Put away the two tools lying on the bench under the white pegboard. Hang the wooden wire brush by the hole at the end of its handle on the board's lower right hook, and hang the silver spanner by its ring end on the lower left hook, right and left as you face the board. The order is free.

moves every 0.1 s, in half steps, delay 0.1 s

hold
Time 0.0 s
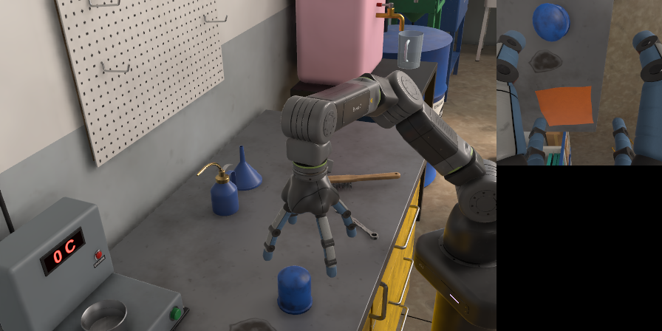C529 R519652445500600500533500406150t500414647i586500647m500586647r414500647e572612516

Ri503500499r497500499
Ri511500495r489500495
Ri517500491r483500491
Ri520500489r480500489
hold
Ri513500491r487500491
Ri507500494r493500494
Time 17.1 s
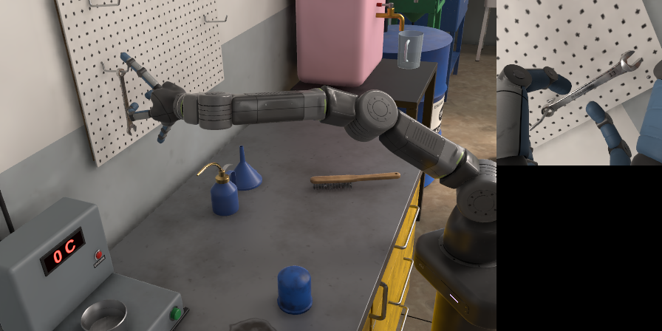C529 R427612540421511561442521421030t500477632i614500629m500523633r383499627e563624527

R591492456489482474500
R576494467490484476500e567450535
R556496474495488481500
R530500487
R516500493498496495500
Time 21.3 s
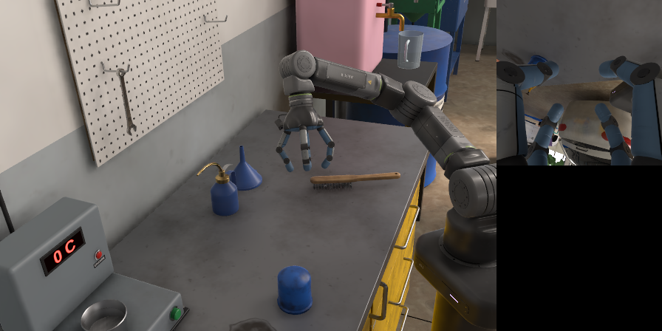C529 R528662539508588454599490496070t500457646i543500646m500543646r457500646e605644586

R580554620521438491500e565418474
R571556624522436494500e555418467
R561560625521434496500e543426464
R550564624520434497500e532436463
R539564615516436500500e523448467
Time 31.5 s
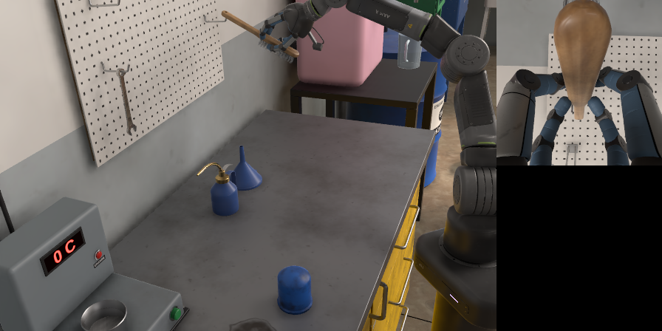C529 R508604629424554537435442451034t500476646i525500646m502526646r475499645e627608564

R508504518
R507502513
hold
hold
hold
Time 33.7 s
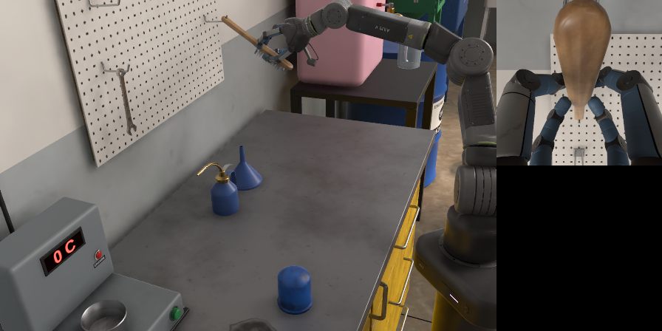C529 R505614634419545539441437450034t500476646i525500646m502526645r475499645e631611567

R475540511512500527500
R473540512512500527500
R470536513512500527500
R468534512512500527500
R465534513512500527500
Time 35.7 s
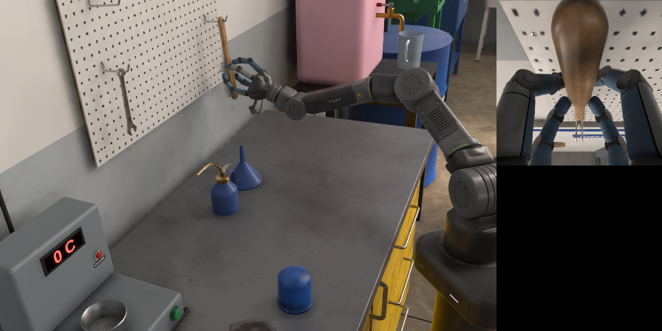C529 R475632649418459540495435424034t500475646i525499646m502526645r475499645e605633581

R479504509
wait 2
R499502502
hold
R500502500
hold
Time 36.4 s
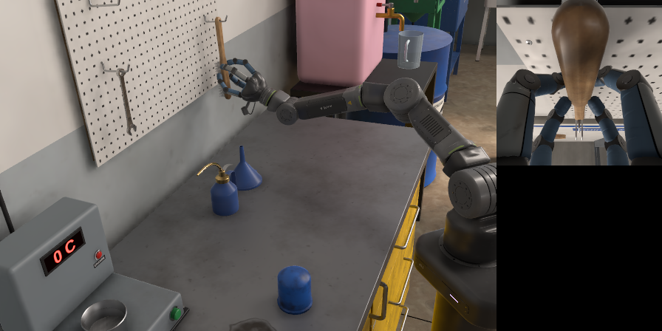C529 R471633651420454539498437422034t500476646i525499646m502526646r475499645e598641582

Rt500508497i488494495m495488495r512503495
Rt500503499i496498499m497496499r504503499
Rt500499500i501500500m500501500r499500500
Rt500499500i501500500m500502500r498500500
Rt500498500i502499500m500503500r497500500
Rt500498499i502499499m500503500r496500500
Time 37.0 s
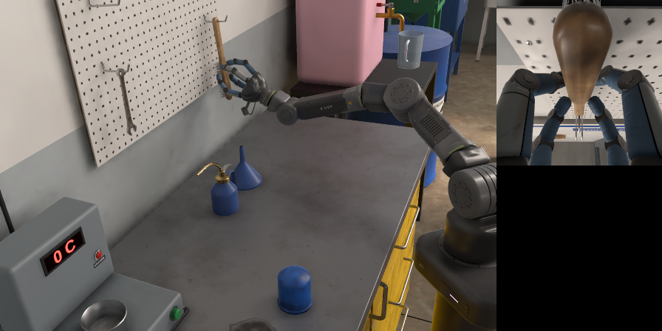C529 R471633651420454539498437422036t500474646i527500646m502526646r475499645e599640582

Rt500493500i505499500m500506501r494500501
Rt500486500i513500500m499512501r488501501
Rt500486501i513500501m498513501r487501501
Rt500491500
hold
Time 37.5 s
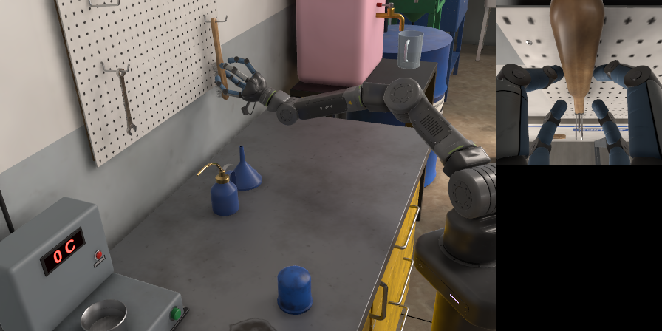C529 R471633651420454539498437422059t500461646i537499646m501537647r464499646e599640582

hold
Rt500498500i503501500m500503500r497500500e504508505
R506502497
R517502494e524502511
R533500486i501500500e545492514
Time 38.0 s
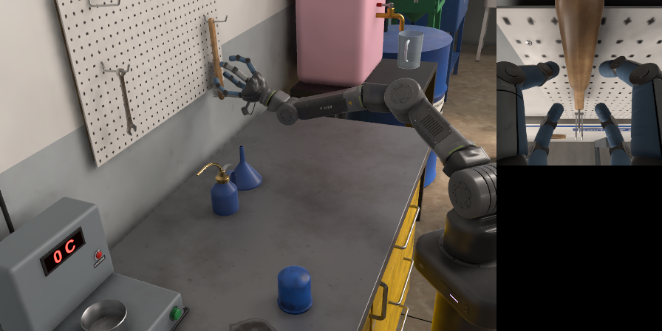C529 R471633650420454539498437422070t500457646i543500647m500543647r457500646e599641582

R551496478e570486518
R571484466498500495500e596464512
R589472460495500488500
R596458455492500482500
R591456455491500479500
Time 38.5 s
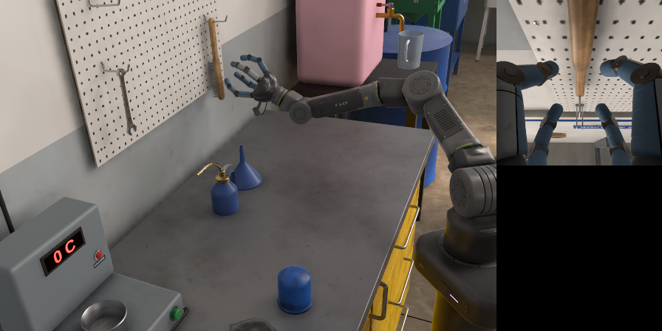C529 R482631646419456540497436423071t500456646i544500647m500544647r456500646e614636584

R573462463491500479500
R554474473493500484500
R531486485
hold
hold
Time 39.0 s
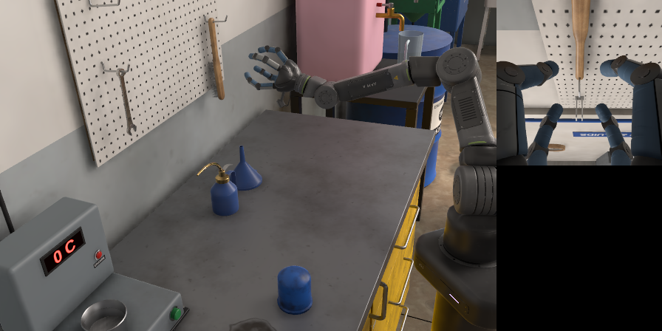C529 R497624638415469542489433427071t500456646i544500647m500544647r456500646e630619575

hold
hold
hold
hold
hold
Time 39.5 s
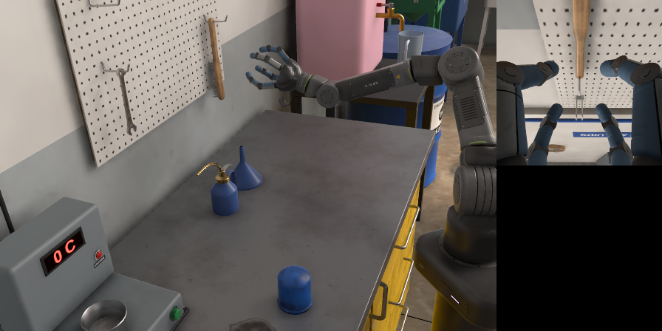C529 R497624638415469542488433427071t500456646i544500647m500544647r456500646e630619574

hold
hold
hold
hold
hold
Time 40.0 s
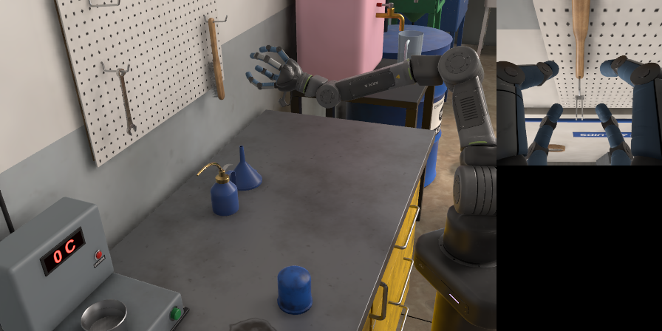C529 R497624638415469542488433427071t500456646i544500647m500544647r456500646e630619574

done
